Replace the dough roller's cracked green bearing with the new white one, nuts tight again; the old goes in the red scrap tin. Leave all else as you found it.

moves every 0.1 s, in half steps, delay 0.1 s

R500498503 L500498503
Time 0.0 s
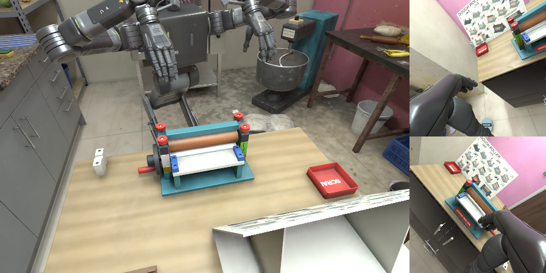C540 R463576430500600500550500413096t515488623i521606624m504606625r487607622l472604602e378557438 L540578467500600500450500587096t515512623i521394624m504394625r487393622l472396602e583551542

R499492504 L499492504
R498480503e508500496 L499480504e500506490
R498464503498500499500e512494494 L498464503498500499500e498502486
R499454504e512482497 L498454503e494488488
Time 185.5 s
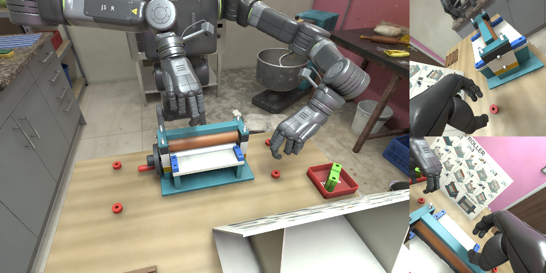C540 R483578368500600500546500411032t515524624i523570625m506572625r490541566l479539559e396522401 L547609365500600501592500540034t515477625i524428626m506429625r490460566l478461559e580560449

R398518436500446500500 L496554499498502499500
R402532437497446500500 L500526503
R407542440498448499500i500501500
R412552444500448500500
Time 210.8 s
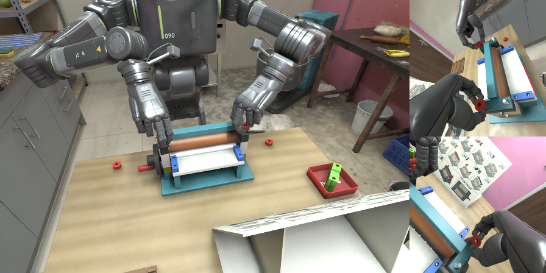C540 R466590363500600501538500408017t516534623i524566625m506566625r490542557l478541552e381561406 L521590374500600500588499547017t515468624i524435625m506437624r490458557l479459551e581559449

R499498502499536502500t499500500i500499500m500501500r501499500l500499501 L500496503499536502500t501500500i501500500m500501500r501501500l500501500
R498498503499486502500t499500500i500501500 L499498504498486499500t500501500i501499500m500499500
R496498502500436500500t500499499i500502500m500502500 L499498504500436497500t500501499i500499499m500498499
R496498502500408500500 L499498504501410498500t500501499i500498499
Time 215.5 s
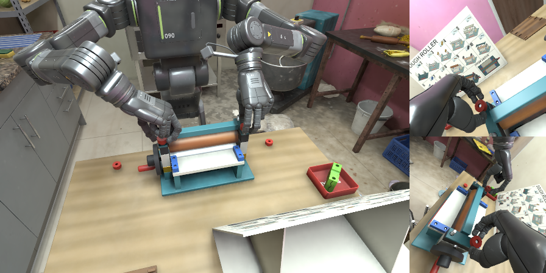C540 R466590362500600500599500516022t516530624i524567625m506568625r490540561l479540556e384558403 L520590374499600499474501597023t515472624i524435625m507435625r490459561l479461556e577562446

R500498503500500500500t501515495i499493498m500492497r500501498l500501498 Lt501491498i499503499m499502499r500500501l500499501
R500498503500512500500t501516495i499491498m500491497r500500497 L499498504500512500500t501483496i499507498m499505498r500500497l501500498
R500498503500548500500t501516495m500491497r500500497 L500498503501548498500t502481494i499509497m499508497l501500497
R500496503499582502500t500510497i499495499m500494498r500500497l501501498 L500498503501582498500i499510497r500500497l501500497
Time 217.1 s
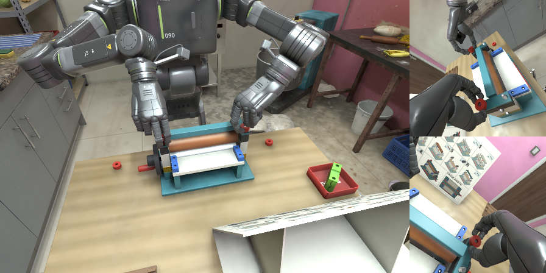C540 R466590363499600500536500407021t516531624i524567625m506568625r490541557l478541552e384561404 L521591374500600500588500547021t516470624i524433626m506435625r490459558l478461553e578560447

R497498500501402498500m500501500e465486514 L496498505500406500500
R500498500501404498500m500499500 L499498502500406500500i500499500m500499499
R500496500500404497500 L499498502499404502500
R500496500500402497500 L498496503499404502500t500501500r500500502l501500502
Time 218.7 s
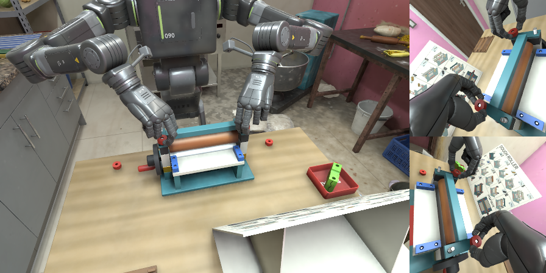C540 R466590363499600500582501443018t515533623i524566625m506567624r490541558l479540553e377558407 L521591374501600500548499588017t516468623i524436625m505437624r490460561l479460555e583559452

R499498502500596500500r500501498 L503498500500596500500
R500498500500598500500i499492498m499490497l500501499 L502498501500598500500r500499498l500499498
R500498500500584500500t500509497i499495499m499494498r500501500 L502498501499584502500t499490497i499507498m500505498l500500499
R497498500499546502500t499502500i500499500m500499500r500500501l500500501 L502498501499548502500t500498500i500501500m500501500r500500501l500500501
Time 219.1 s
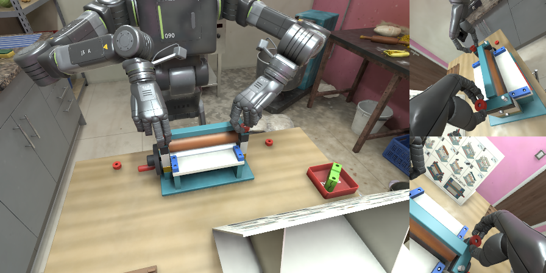C540 R467590363501600500525500403017t517534624i524566625m506566625r490542556l478542551e383559404 L521591374500600500593500536017t516468624i524436625m506437624r490459558l479460553e579559448

R497498500499498502500t499500500i500501500m500502500r500499501l500499501 L500498503500498500500t500501500i500499500m500499500
R496498502500446500500t499500500i500502500 L500498503501446498500t500502500i500499500
R496498502500412500500m500502500 L499500504501412498500i499499500m499499500e541492538
R496498502500402500500t499501499e450486520 L499500504500404500500t500501500
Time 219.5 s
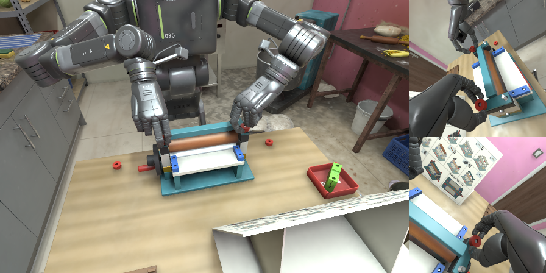C540 R466590363499600500539500408021t516531624i524568625m506568625r491541557l478541552e383560404 L521591374500600500587500549021t516470624i525433626m506435625r490460559l478460554e579559447

R499498502501400498500m500499500 L496498505500404500500e511518518
R500496500500402497500 L498496503499404502500
R500496500500404497500i499498500m501497500 L499498502499404502500m500500499
R500496500500402497500 L499498502500404500500
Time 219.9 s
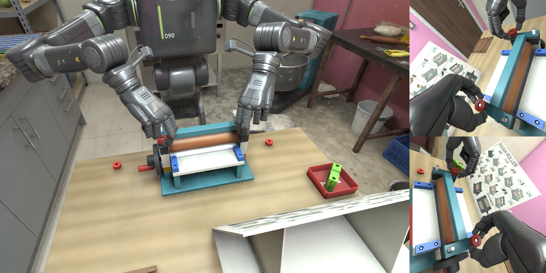C540 R466590362498600500590501457021t516532623i524569625m506568625r491541557l478541552e376558407 L521591374500600500533500594022t516471624i524433626m505434625r490460559l478460554e583561452

R502498501501402498500 L496498502500402500500
R500498503500420497500t499497501i500499500m500499500r499499509l501498507 L496498502500420500500t499501500i500504500m501503501r500500507l500501506
R500496503500460497500t500504499i500497499m499497499r499500508 L496496502500460500500m501502501
Rt501513496i500494498m499494498r500501503l501500503 Lm501503501
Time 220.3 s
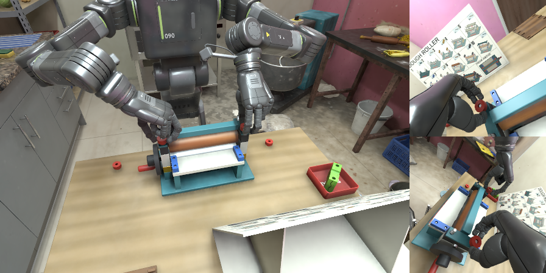C540 R466590362500600500598500518022t515530624i523568625m507567625r490540562l479539556e385559403 L521591374499600499472500596022t515472624i524435626m506435625r491460563l478461557e576562445

Rt501515495i499493498m500493497r500500497l501500497 L501498506501502498500t500493499i500503499m500500499r500500501l501500500
R499496504500522500500t501510497m500494498r500500497l501500497 L501498506501522498500t501486497i499506498m500504498r500500497l501500497
R499496504500560500500t502511497m500493498r500500497l500500498e458492516 L500498503501560498500t502480494i499509496m499507496
R499496504499586502500t502514495i499492498m500492497r500500497l500500498 L502498504500586500500t501483494r500500497l501500497
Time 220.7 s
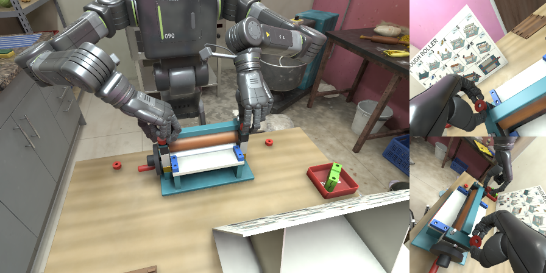C540 R466590362500600500600500507018t514533623i523566625m506566625r490540562l479539555e384559404 L520591374500600500483500599018t515469624i524436625m506436625r491460564l479461558e576562445

R499496504500594500500t503515495m500491497 L502498504499594502500t501482494i498510497m500508497r500500497l501500498
R502496504500592500500r500501497l500501498e483510512 L502498501499592502500i498511497l500500498e523488520
R500496503500594500500l500501498e509536504 L502496501500592500500t501484495i498512497r499500497l500500498
R500496503498596499500 L502496501500594500500r499500497l500500498
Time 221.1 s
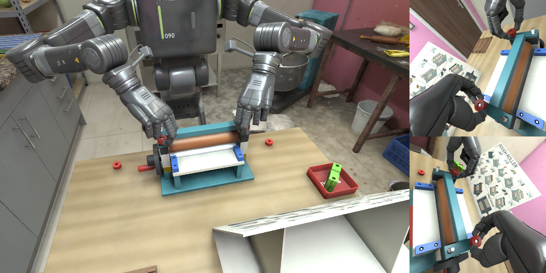C540 R466590362499600501582501442017t515534623i524566625m506566625r490541558l479540553e376558407 L521591374501600500550499587017t516468623i524436625m506436624r491460561l479461555e583560452

R500498503498598499500r500501498l500501499 L502498501500596503500
R500498503499600502500 L502498501500598503500r500499498l500499498
R500496503499582502500e554492475 L502496501499582502500
R499496502499542502500t501514495r499502499l500501499 L500496503500544500500
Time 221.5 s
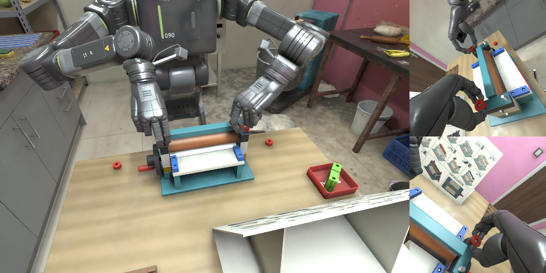C540 R467590363500600500523500403017t516534623i524566625m506566625r490542556l478541552e384562405 L521591374500600500594500534017t516468624i524436625m506436624r490460558l479460552e579560447

Rt500512496i499493498m500493497 Lt500484495r500499499l500499499
Rt500510497i499494499m500495498
Rt500512496i499493498m500494497
Rt500507498i499496499m500496499 Lt500491497i499506498m500505498
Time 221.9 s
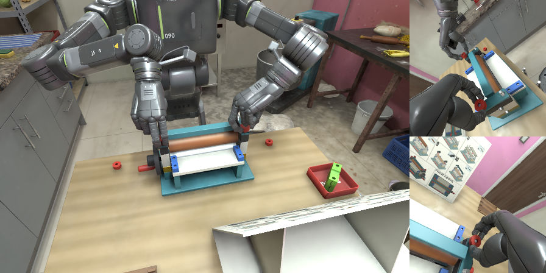C540 R467590363500600500512500401018t516533623i524567625m507566625r490543555l478542551e388561403 L521591374500600500597500523017t515468624i524436625m506436625r490459557l478459551e576560444

R499496502500498500500t500501500i500499500m500499500 L500498503500498500500t501499500i500501500m500501500
R499496502500478500500t500499500i500501500m500501500 L500498503500478500500t501501500i500499500m500499500
R496498502500438500500t500499500i500501500 L500498503500438500500t500501500i500498500m500499500
R498498503500410500500 L500498503500410500500t500502500i500498500m500498500
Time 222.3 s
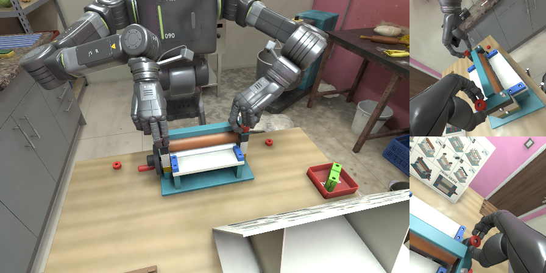C540 R466590362499600500525500403021t517531624i524568625m506567625r490543555l478542551e386561403 L521591374500600500594500535020t515470624i525434626m507434625r490459557l478459551e577560446

R499498502501404498500 L499498504500404500500
R502498501500404497500e469484512 L498498503500404500500
R500498500500404497500 L498498503499406502500m500501500e498502499
R499496502500404497500 L499496502499404502500t500502500i499499500m500501500r500500503l500500503
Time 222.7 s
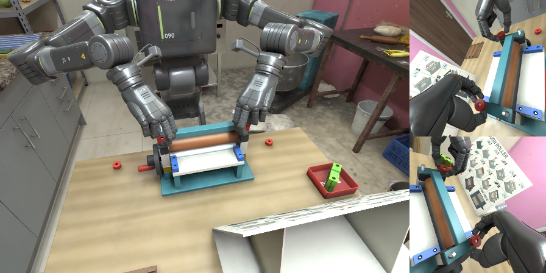C540 R466591362499600500582501443022t517531624i524569625m506567625r490543555l478542551e377559407 L521591374501600500548499588023t515471624i525433626m507433625r490459557l478459551e583559452

R500496503501402498500 L499498502500402500500m499500500r500500504l500501503
R500498503500400500500 L497498500500402500500m500499500l500501503
R500496503500424497500t499498501m500499500r501497511l501497509 L498496503500424500500i500502499m500500501r500501507l501502506
R500498503500464497500t499505499i499497499m500497499r501497509l501497508 L498496503500464500500t500495499i500505499m500503499r500501505l501501505
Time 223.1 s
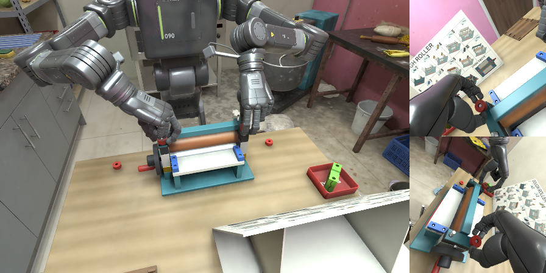C540 R466590362500600500599500511022t516531624i524568625m506568625r490543556l478542551e383559404 L521591374499600500479500598025t515473624i524432626m506433625r490459561l478460555e578561447

Rt500513496i499493498m500493497r500499504l501499504 L499498504501492498500t501488497i499508498m500506498r500500501l501500501
R501498506499502502500t500512497i499495499m500494498r500500497l501501498 L502498504501502498500t502481495i499509498m500509497r500500497l501500497
R500496503499526502500t501508498i500497500 L500498503501524498500i499508498l501500497
R500496503500564500500t501509497r500500497l500500498 L502498501500564500500i499509498m499508497r500500497l500500498
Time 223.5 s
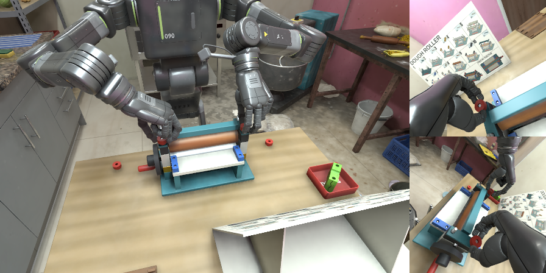C540 R466590362500600500599500517018t515533624i523565624m506567625r490541562l479540556e386559403 L520591374500600500473500596018t516469623i524437625m506436625r490460563l479461556e575561444

R499498504500590500500i499497499r500500497l500500498 L502498504500590500500t501483495r500500497l500500498
R501498506500594500500t501510497i499496499m499493498l500500498 L502498504500594500500l500500498e533490532
R500498503500596500500t502512496i499495498m499492497r500501497l500501498e481498508 L502500501500596500500t500484495i498509497m500508497r500500497l500499498e523482522
R500496503500596500500t502514496i499494499m500491497l500501498 L502500501499596502500
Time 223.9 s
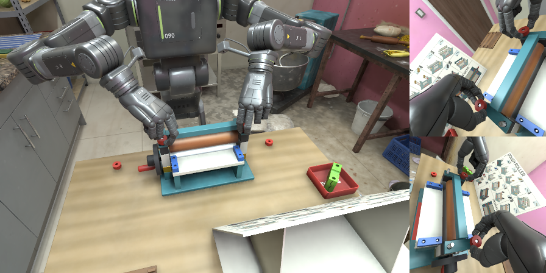C540 R466590362500600501589501454018t515534623i524566625m506567625r490541559l479540554e377559407 L521591374501600501536499593017t516468624i524436625m505436625r490460560l479461554e582560451

R500496503500596500500t502514495i499493498m500491497l500501498 L502498501500596503500
R500498503500598500500t502515495i499491498m500490497r499501499 L503500500502598501500t499484495r499499498l500499498
R502498501499598502500t502514495i499492498 L502500501500598500500t499485495
R500496500499572502500t500507498i499496499m500496499 L502498501499572502500t499493498i499505499m500504499r500499500l500500499
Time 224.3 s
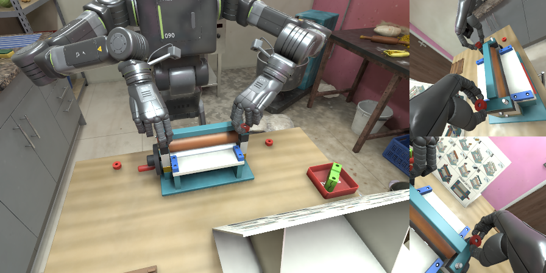C540 R466591363500600501536500407017t516534623i524566625m506566625r490542556l478541551e380560405 L521591374501600500589499546017t516468624i524436625m506436625r490459557l478459552e581559449

R499496502500532500500t499500500i499501500m500501500r501499500l500500501 L502498501499534502500t500501500i500501500m500501500r501501501l500501501
R498498503500480500500t499500500i500502500m500502500 L500498503500482500500t500501500i500499500m500499500
R496498502500432500500t499500500i500502500m500502500 L500500503501432498500t500502500i500499500m500498500
R496498502500408500500 L499500504501408498500i500499500
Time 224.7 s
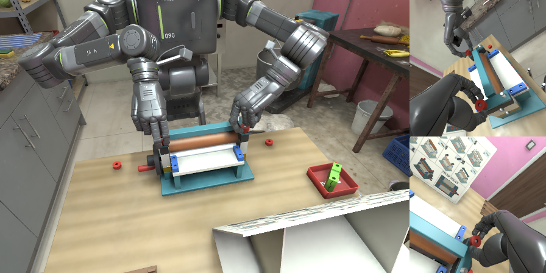C540 R467590363500600500528500404020t516532624i524568625m506568625r491541557l478541552e385560403 L521591374500600500593500538020t517470624i524434626m506434625r491460558l478460552e578559446

R497496500500402500500e454482518 L498500503500404500500
R500498500500402497500 L498498503499406502500t500501500e506516512
R500498500500404497500 L498498503499406502500i499500499
R500498500500404497500 L498498503500404500500
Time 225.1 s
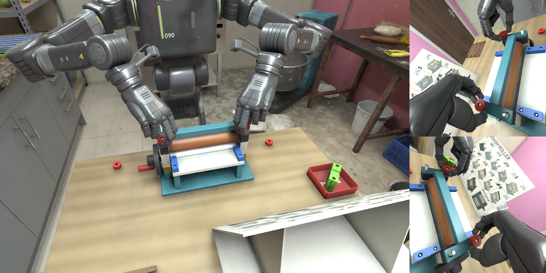C540 R466591362499600500584501446021t515532624i524569625m506569625r491541557l478541552e376558407 L521591374500600500545500589023t517471624i524433626m506433625r491460558l478460552e583560452

R502496501500402497500 L498496503500402500500
R500496500500402497500t500498500r499499505l501498504 L497496500500402500500t498501500i500499500m501501500r499500505l501501505
R502496501500430497500i500497500m501496500r499499510l501498507 L499498502500430500500r499500508l501501507
Rm501500500 Lt500492499i500503500m500504499r499500506l501500505
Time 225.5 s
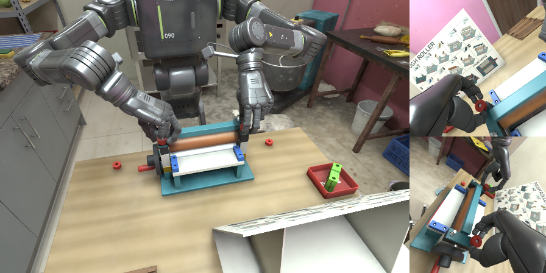C540 R466590362500600500599500513022t516531624i524568625m506569625r490540560l479540555e383559404 L520591374500600499477500597024t515472624i523433625m506434625r490460561l479461555e577562447

Rt499498500i500497500m500501500 Lt502484496i499507499m500507498r500499499l500499499
R499498504500504500500m500499500l500500501 L499498504501504498500t502480494i499508498m499508497r500500497l501500497
R499498502502532501500t500505499i499499500m500496499r500500499 L499498502501532498500t502483494r500500497l501500497
R499500502502570501500t501511497i499497499m500493498r500500497l500500497e454492518 L500498500500570500500t501482495i499508498m500509497r500500497l501499498
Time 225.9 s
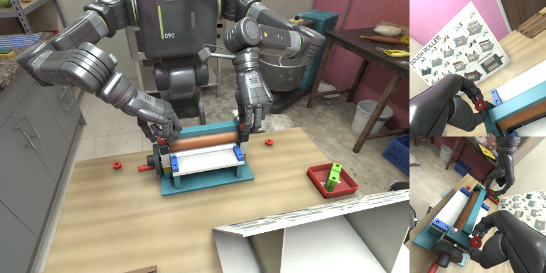C540 R466590362500600500599500515022t515529624i524565625m506568625r490540566l479539559e385559403 L521591374500600500475500597018t515469624i523435625m506436625r490460562l479461556e575562445

R499498502499592502500t502517495i499494498m499491497l501500497 L502498501500592500500m500508497l500500498
R500498503498594499500t502516495i499493498m499490497r500500497 L502498501500594500500r500499497l500500498
R500498503498592499500i499492498r500500497l501501498e490522510 L499498502500592503500r500499497l500500498e520486517
R499498502500592500500t501515495m500490497l501500498e516540502 L499498502500592503500
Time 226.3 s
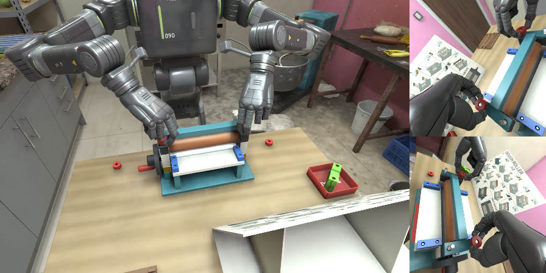C540 R466590363500600500588500452017t516533623i524564625m506567625r490540563l479539556e376557407 L521591374501600500539499592017t516468624i523435625m506437625r490459559l479460553e582562451

R499498502500596500500r500500497l500500498 L499498502500594500500
R499498502500598500500r500500497l500500498 L499498502500596500500t500484495r500499499l500499499
R499498502500596500500e554496475 L499498502499598502500
R496498502500570500500r500501497l500501498 L498498503499572502500t499486495
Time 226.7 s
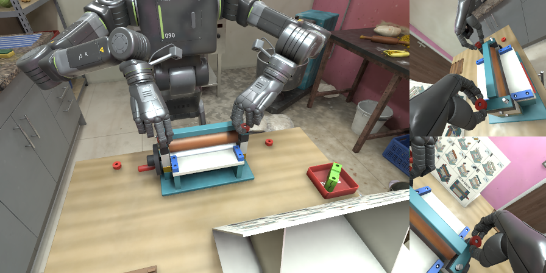C540 R467591363500600500534500406017t516533623i524564625m506567625r490540559l479540554e382563405 L521591374500600501590499544017t516468624i523434625m506437625r490458557l479460552e580560449

R496496502499530502500 L498498503498530499500r499499499l500499499
L498498503498506499500t499488496i500508498m500506498
Rt500516495r500501499l500501499 L499498504t499491497i500506498m500505498
R498498503500500500500 Lt499489497i499507498m500506498
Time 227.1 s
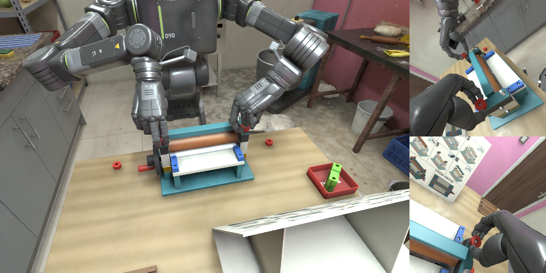C540 R467590363500600500512500401017t516533623i524564625m506566625r490541557l478541552e388562403 L521591373500600500597500523017t515468624i524435625m506437625r490457556l478458551e576560444

hold
Rt499515494r499502499
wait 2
R496498502t500508498i499496499m500495498 Lt500494498i500503499m500503499
R494498501503490500500t500500501i500501500m500499500r500499500 L499498504501492498500t500501500i500501500m500501500
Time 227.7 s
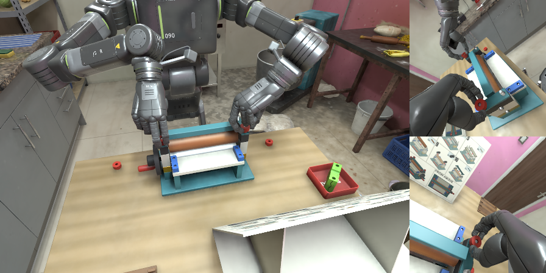C540 R467590363500600499512499401017t516533623i524564625m506566625r490543556l478542551e388562403 L521591373500600500597500523018t515468624i523435625m506436625r490457556l478458551e576560445

R493498502503454500500t500499500m500501500 L499498504501456498500i500499500m500499500
R495498504500416500500t500499500i500502500m500502500 L499500504500418500500t500501500i500498500m500499500
R496498502498402499500m500502500 L499500504500404500500t500501500m500498500
R499498502500402497500t499499500e461486516 L498498503500404500500
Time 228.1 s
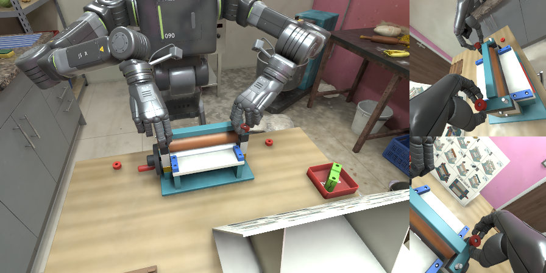C540 R466590363499600500550501414022t517531624i524568625m506568626r490542556l478542551e382562405 L521591374500600501580499559022t514470624i523432625m506434626r490457556l478458551e580560449

R500498500501402498500 L499496502497404500500t500501500m500500499e507500508
R500496500500402497500 L497496500497404500500t500502500
R500496500500402497500 L499498502499404502500t500503500r500502503l500501501
R500496500500402497500 L496498502500402500500i500501500r501503503
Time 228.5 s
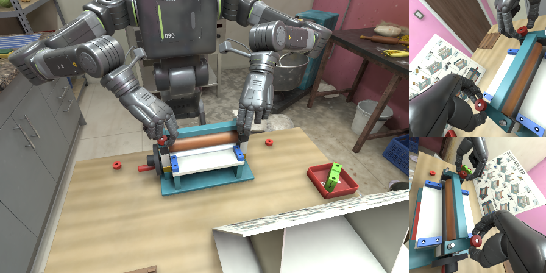C540 R466591362499600500595501469023t516531624i524567625m506569626r490542556l478542551e377560407 L521591374500600500521500598024t514472624i523432625m506433625r490458556l478458551e583560452

R500496500500412497500i499500500m500496499r500498510l501497508 L496496502500410500500t501497500i500502500m501502500r500502509l501502509
R500496500500446497500t499500501m500494500 L497496500498446499500i500504500m501504500l501502508
Rt499499500m500499499 Li500504500
R499498504499500502500t500507498i500497499m500497498r500501501l500501501 L499498504501500498500t501499500i500499500m500499500
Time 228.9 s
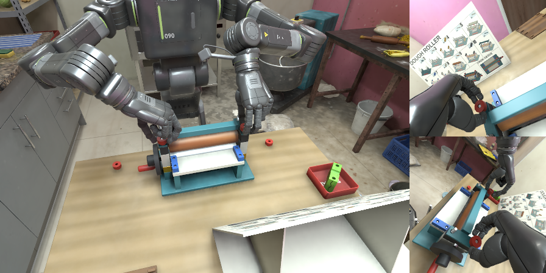C540 R466591362501600500598499519022t515530624i523567625m506567626r490540565l479539558e386560403 L521591374500600499471501596022t514472624i523435625m507436625r490460565l479461559e576561445

R499498504499512502500t501514496i499493499m500494497r500500497l501501498 L499498504501512498500t501493498i500500499m499500499r500499500l500500499
R500498503500548500500t501508497i500496499m500495498 L500500503500548500500t501487496i500504498m499504498r500500497l501500497
R500498503500582500500t501507498r500500497l501500497 L502498501502582501500t501487497
R499498504500596500500t501508497i500497499m500494498r500500497 L503496502500594500500t501487496i499505499m500504499r500500497l501499497
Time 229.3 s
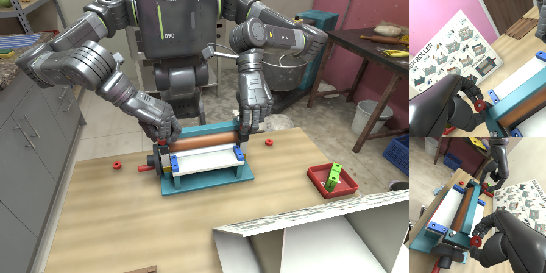C540 R466591362500600500600500495018t515533623i524565625m506568625r490540563l479539557e383560404 L520591374500600500495500600018t515469624i524435624m506436624r490460564l479461558e578561447

R500496503500596500500t501511497i499495499m500492498l500500498 L502498501499596502500t501486496i499507499m500505499r500500497e528484526
R500498503500596500500t502512496i499494498m499491497r500500497l500500498 L502498501499596502500t500484495i499509498m500507498l501499498
R499498502500594500500t502514495i499493498m499490496l500500498 L502498501499596502500r500500497l500500498
R499496502500596500500r500501497l500501498 L502498501499598502500t500483495i499510497m500508497l500500498
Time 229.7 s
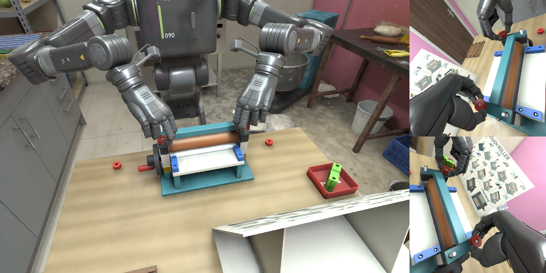C540 R466591363500600501572501431017t516534623i524565624m506567625r490540560l479539554e377559407 L521591374501600500561499579017t516468624i524434625m506436624r490460561l479460555e583559452

R499496502500598500500t501514495i498492498l500501498 L500498500500598500500i498511497r500499497l500500498
R499496502497588500500i498492498r500501498 L499498502500586500500t498485495l500499498
R499496502497552500500m500491497r500501499l500501499 L498496503500552503500t495486495r500499498
Rt499512496i499493498m500492498l500501499 Lt494485495r500499498l500499499
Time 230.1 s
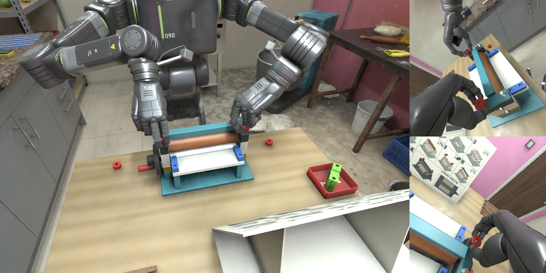C540 R467591363500600500515500401017t517533623i524565625m506566624r490541557l478541552e385560403 L521591373500600500596500526015t521466624i523434625m505438624r490459558l478459552e577559446

Rt499515495r500501499l500501499 Lt493485495r500499499l500499499
Ri499493498m500492497r500501499 Lt492485495r500499499
R498498503500500500500r500501499 Lr500498499
Rr499501499 Lt491485495
hold
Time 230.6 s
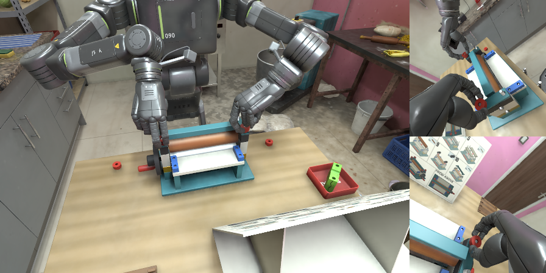C540 R467591362500600499512499401017t516533623i524564624m506566625r490542556l478542551e387560403 L521591373499600500597501524015t520467624i523434625m505438624r490458556l478458551e576559445

Lt490485494
Rt500512497i499495499m500494498
R496496502t500504499i500498499m500498499 Lt490487495i499510497m501505498
R496496502502490501500t500499500i500501500m500501500 Lt490488495
